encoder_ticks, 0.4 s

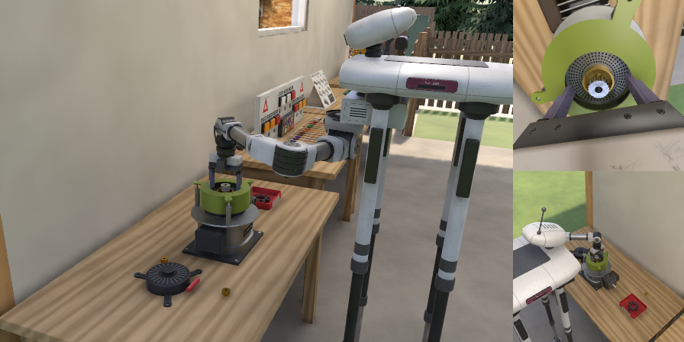R joints -81 95 85 123 84 91 49, 623 137 231, 1 0 -100, -100 0 -1, 93. Torso joints 669. Base. Camera -17 1576 850, 32 -89 -33, -94 -35 3
1123,3125,3018,3443,3002,3087,2602,93,669,0,0,2048

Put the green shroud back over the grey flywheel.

1123,3119,3030,3445,3013,3080,2601,96,669,0,0,2048
